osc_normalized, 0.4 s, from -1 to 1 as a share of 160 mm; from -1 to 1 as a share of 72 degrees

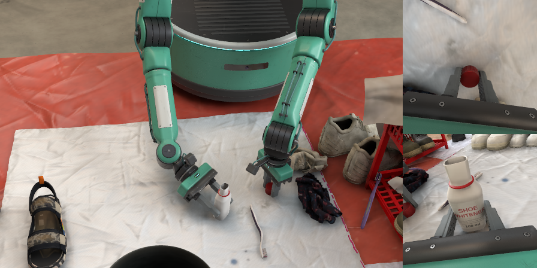R 712 -125 43, 67 66 -34, 70 -71 -1, 47. L 640 28 21, 0 1 -100, -93 -38 0, 30. Camera 1734 -335 1335, -71 10 -70, 11 99 3

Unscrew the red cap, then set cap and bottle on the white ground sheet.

[0.000, 0.001, 0.000, 0.000, 0.000, 0.000, -0.38, 0.000, 0.001, 0.000, 0.000, 0.000, 0.000, 0.22]
